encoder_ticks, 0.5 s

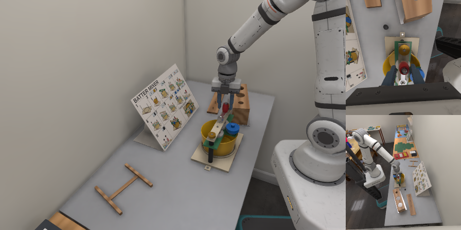R joints 47 14 126 4 45 57, 331 -273 195, -2 9 -100, -95 30 4, 37. Torso joints 527. Base. Camera 469 514 741, 9 -80 -60, -100 -7 -7
2582,2209,3478,2096,2559,2701,37,527,0,0,2048

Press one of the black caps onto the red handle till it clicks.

2583,2186,3464,2094,2596,2703,37,527,0,0,2048
